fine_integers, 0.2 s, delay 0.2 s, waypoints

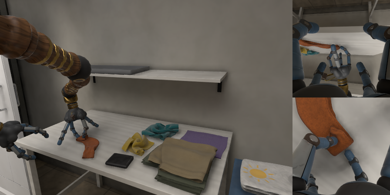R 690 137 22, -2 -21 -98, 5 98 -21, 32, tips 0 -26 179, 146 0 157, 0 26 178, -143 0 160. L 437 202 77, 69 -14 -71, -40 74 -54, 140, tips 0 80 179, 80 0 179, 0 -80 179, -80 0 179. Base. Camera -96 -759 545, 85 46 -25, 47 -88 -3
69040,13718,2238,-735,-31117,3289,3241,0,-2597,17883,14643,-14,15714,-2,2604,17847,-14326,-1,16006,43664,20182,7735,-7833,22882,-5108,13986,0,7970,17896,7975,-25,17886,-36,-7976,17927,-7976,1,17906,0,0,0

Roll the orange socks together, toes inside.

69064,13751,2136,-717,-31184,3076,2385,0,-2140,17885,14617,-14,15738,-1,2218,17850,-14704,-1,15637,43672,20153,7742,-7714,22956,-5123,13983,0,7916,17888,7937,-25,17882,-36,-7943,17922,-7936,1,17902,-29,-15,0
